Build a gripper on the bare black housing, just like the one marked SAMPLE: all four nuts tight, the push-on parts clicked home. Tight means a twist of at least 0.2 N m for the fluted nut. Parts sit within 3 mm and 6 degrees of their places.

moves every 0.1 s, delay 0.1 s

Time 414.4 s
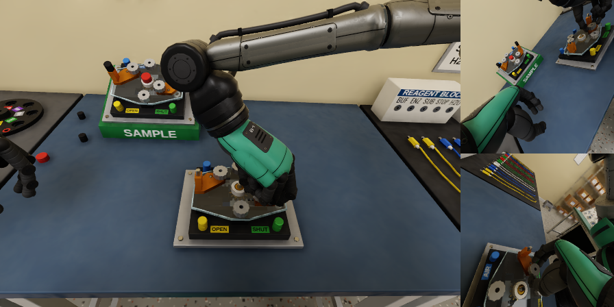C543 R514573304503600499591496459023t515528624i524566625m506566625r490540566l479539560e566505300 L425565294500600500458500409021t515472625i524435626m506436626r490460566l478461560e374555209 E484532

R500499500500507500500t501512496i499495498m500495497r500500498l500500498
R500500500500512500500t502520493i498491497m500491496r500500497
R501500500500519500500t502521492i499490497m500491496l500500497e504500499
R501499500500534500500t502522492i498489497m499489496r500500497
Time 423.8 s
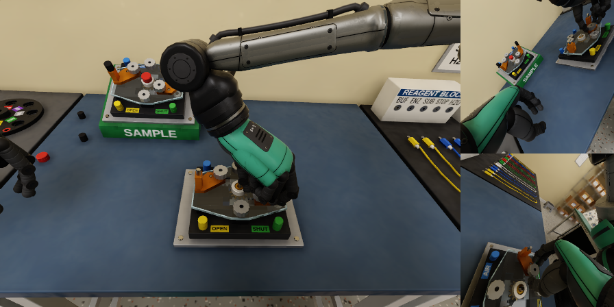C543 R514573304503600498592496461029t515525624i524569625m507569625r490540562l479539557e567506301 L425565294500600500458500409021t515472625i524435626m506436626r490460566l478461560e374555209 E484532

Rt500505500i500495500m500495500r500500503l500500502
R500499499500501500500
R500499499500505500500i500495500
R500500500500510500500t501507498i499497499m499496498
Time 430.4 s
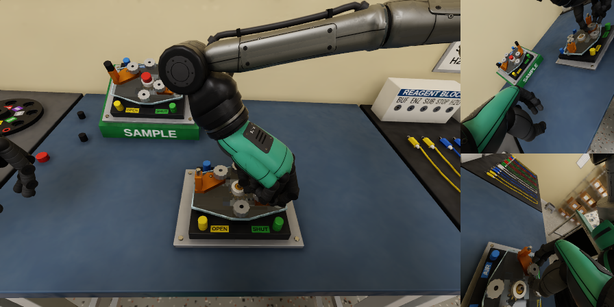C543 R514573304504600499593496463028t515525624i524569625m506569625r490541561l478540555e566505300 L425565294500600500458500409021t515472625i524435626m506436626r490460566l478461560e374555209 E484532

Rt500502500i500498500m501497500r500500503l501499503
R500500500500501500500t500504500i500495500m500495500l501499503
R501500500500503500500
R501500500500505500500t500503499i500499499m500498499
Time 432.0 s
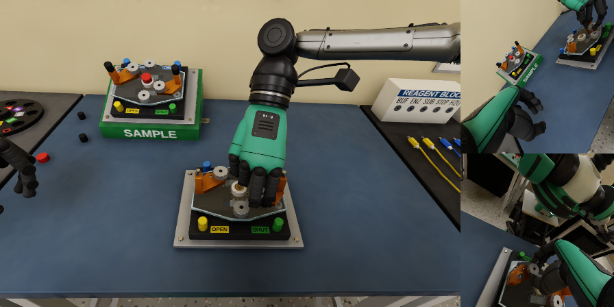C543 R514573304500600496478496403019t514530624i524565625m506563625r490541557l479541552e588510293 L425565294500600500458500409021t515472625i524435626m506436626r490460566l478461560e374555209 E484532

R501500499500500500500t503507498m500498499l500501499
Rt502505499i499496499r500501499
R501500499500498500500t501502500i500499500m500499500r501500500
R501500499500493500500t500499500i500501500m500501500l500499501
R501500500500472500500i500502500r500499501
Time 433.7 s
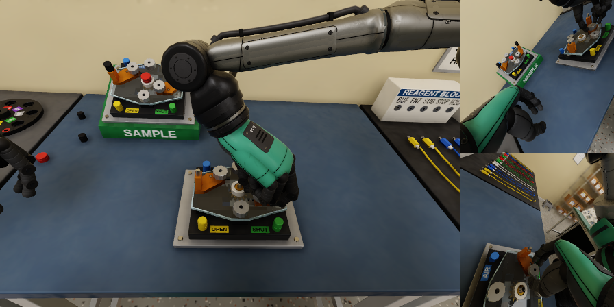C543 R514573304504600499591496459029t515525624i524569625m506569625r490540565l479539559e567507301 L425565294500600500458500409021t515472625i524435626m506436626r490460566l478461560e374555209 E484532

R500500500500502500500
R500500500500503500500i499496500m500496500
R500500500500505500500t500503500i499499500e499497499
R500500500500517500500t502516495i499493498m500493497r500500498l500500498e503499499
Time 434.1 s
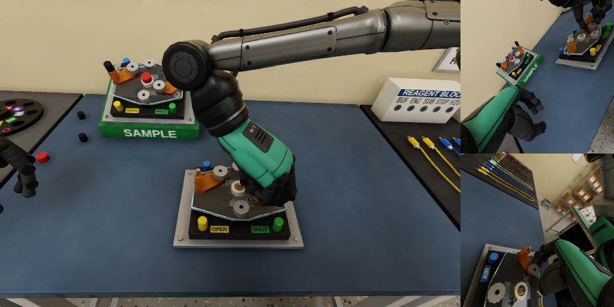C543 R514573304504600498590496456022t515528624i524565625m506565625r490541566l479539560e567507301 L425565294500600500458500409021t515472625i524435626m506436626r490460566l478461560e374555209 E484532

R500499500500537500500t503527490i498487496m499488495r500500497
R501499500500552500500t503524491l501500497e521505496
R502499500500560500500t503523492i498487496m499488495r500500497
R501499500500562500500m500488495r500500497l501501497e536504488
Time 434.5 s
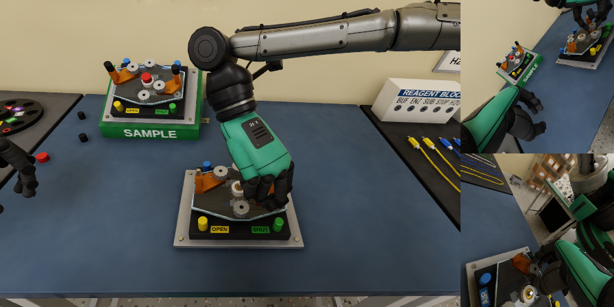C543 R514573304503600497554496416018t515531623i524565625m505564625r490540563l479539557e571507300 L425565294500600500458500409021t515472625i524435626m506436626r490460566l478461560e374554209 E484532

R501499500500563500500t503521493i498488497m500490496
R501499499500550501500t502518494i499491497m500492497r500500497l500500498
R501499499499527501500t502515496i499493498m500493498l500500498
Rt502512496i499494498m501495498r500501497l500500498
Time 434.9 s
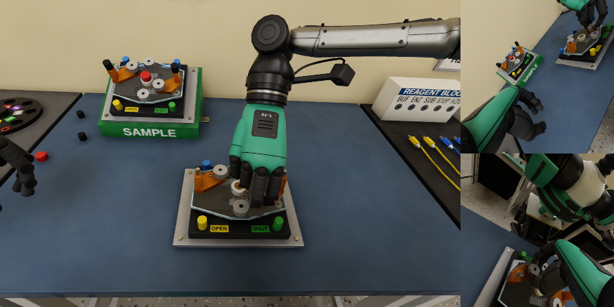C543 R514572304501600497480497402018t514530624i524564625m505564625r490540560l479540554e586510294 L425564294500600500458500409021t515472625i524435626m506436626r490460566l478461560e374554209 E484532

Rt502509498i499496499m501496499l500501498
Rt502506499i499497499m500497499r500501498l500501498
R500499499500497500500t501503500i500498500m500499500r500500499l500500499
R500499499501493500500t500501500i500499500m499500500r500499501l500499501
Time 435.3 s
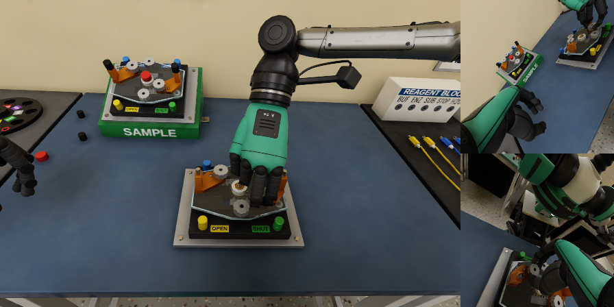C543 R514572304500600496478496402020t514529624i524564625m506564625r490541557l478541552e588510293 L425564294500600500458500409021t515472625i524435626m506436626r490460566l478461560e374554209 E484532

R500500499501479500500t500500499i500501500m500501500
R500500500500458500500t500500499i500502500m500502500e468496515
R499500500500443500500t500499500i500503500m500503500
R498500500500437500500t499498500i500503500m500503500e462494513
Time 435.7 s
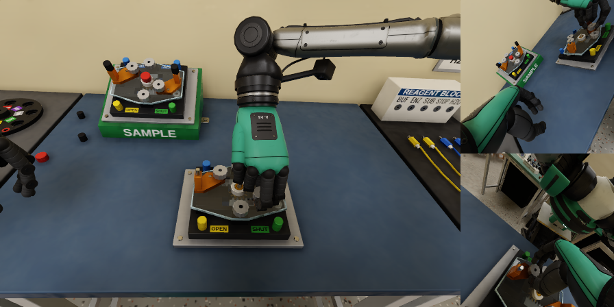C543 R514573304501600497519496402023t514527624i524566625m506566625r490540558l478540553e582511297 L425565294500600500458500409021t515472625i524435626m506436626r490460566l478461560e374555209 E484532

R499501499500437500500e466494509
R499499499500437500500e473487503
R500498499500450499500t500499500r500500502l501500502e481482498
R500499499501473499500t501499500i500501500m500501500r500500504l501499503
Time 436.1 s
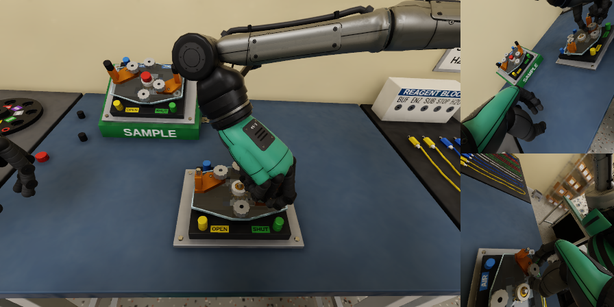C543 R514573303502600498587497451028t514525624i524568625m506569625r490540558l478540553e569507300 L425565294500600500458500409021t515472625i524435626m506436626r490460566l478461560e374554209 E484532

Rr500499504l501498503
R500500500500499500500r500500502l500499503
Rr500500502
Rr500500502
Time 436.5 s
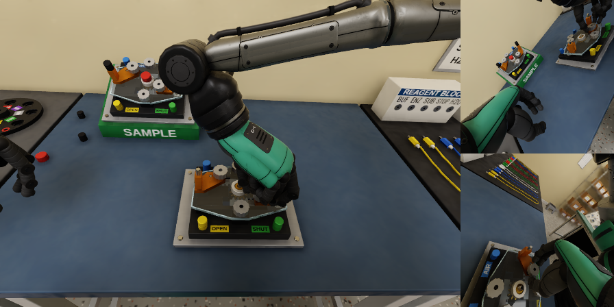C543 R514573304503600498593496464029t515525624i524569625m506569626r490540563l479538557e566504300 L425565294500600500458500409021t515472625i524435626m506436626r490460566l478461560e374554209 E484532

R500499500r500500502l500500502
Rr500500502
hold
R500500501l500501501
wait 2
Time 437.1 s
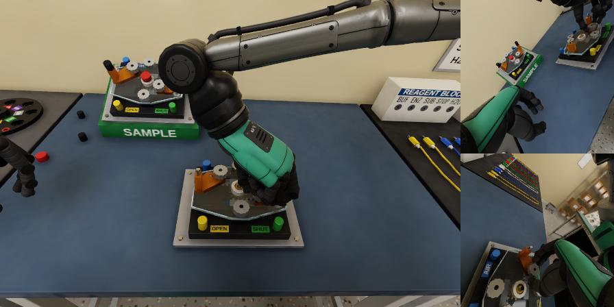C543 R514573304503600499593496464029t515525624i524569625m506569626r490540565l478539559e566504300 L425565294500600500458500409021t515472625i524435626m506436626r490460566l478461560e374554209 E484532

hold
R500499499500501500500t500504501i500495500m500495500
R500499500500502500500
R500500500500505500500t500504500
R501500500500511500500t501503499i499499500m500499499
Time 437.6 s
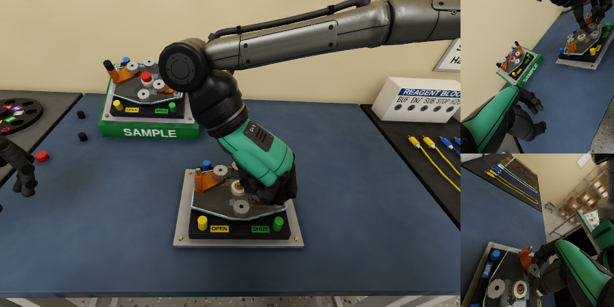C543 R514572304503600499592496462023t515527625i524566626m506565626r490540566l478539560e566504300 L425565294500600500458500409021t515472625i524435626m506436626r490460566l478461560e374554209 E484532

R501500500500530500500t501509497i499496499m500496498r500501498l501500498e506501499
R501500501500549500500t502514496i499494498m500494497r500500497
R501500501500560500500t502516495i499492497m500493497l501500497e525505495
R501500500500563500500t502516495i499492497m500493497r500500497e532504491
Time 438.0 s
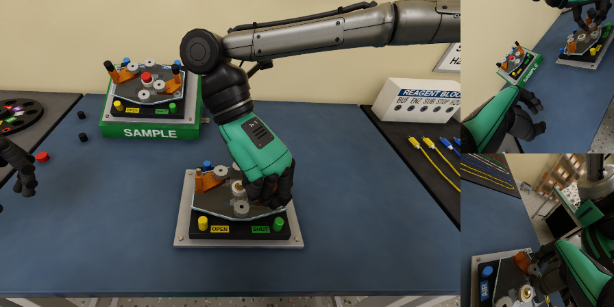C543 R514573304503600498564496423019t514530624i524565625m506564625r490540563l479539558e569505300 L425565294500600500458500409021t515472625i524435626m506436626r490460566l478461560e374554209 E484532

R501499500500564500500t503517494i498492497m500492497r500500497l501500497
R501499500500560500500t503518494i498491497r500500497e547515484
R501499500499539501500t503518494m500491497r500500497l500500498
R501499499500516501500t504519494i499489497r500500497l500500498
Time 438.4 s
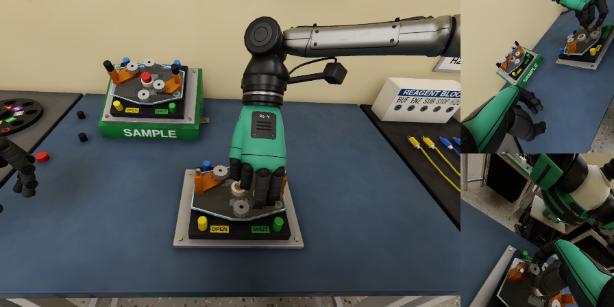C543 R514573304501600496485497401018t514531623i524565625m506564624r491540560l479539555e584509295 L425565294500600500458500409021t515472625i524435626m506436626r490460566l478461560e374555209 E484532

Ri499490497r499501498l500500498
R499499499500500500500t504518494r499501498l500501498
Rt503513496i498494498m500494498r500501499
R500499500500498500500t500505499i499498499m500498499r501500500l500500501
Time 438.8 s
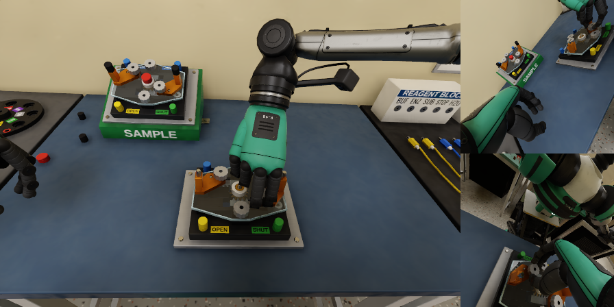C543 R514573304501600496479496402018t515530624i524564625m506564625r490540557l479540552e588511294 L425565294500600500458500409021t515472625i524435626m506436626r490460566l478461560e374555209 E484532

R500499499500492500500t499500500i500501500m500501500
R500499499500472500500t499499500m500501500r500499501
R500500500500452500500t500499500i500501500m500502500e465494515
R499500500500440500500t500498500i500502500m500502500
